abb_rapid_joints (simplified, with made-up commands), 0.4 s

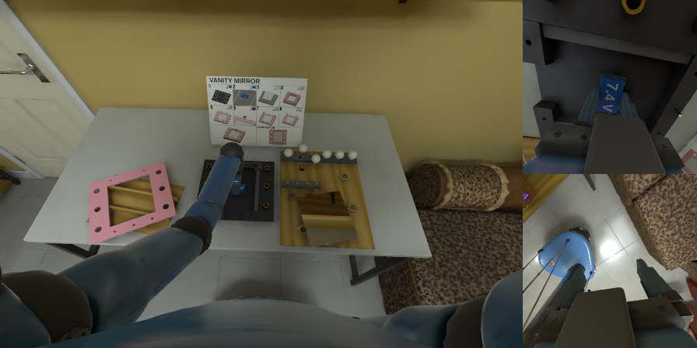R joints 99 -8 117 0 -109 -76, 32 -511 117, 0 0 -100, -40 -92 0, 94. L joints -11 27 56 -1 -83 101, 581 126 33, 0 2 -100, 100 0 0, 37. Torso joints 772. Base. Camera 100 3 884, 54 3 -84, 5 -100 0
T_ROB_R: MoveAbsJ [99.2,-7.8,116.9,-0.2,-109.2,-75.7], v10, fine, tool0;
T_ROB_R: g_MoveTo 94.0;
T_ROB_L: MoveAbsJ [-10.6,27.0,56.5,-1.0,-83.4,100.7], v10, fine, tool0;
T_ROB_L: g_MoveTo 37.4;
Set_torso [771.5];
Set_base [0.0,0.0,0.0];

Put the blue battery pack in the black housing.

T_ROB_R: MoveAbsJ [99.2,-7.7,116.8,-0.2,-109.1,-75.7], v10, fine, tool0;
T_ROB_L: MoveAbsJ [-11.1,27.9,54.9,-0.9,-83.3,102.7], v20, fine, tool0;
T_ROB_L: g_MoveTo 27.8;
Set_base [0.1,0.3,0.0];
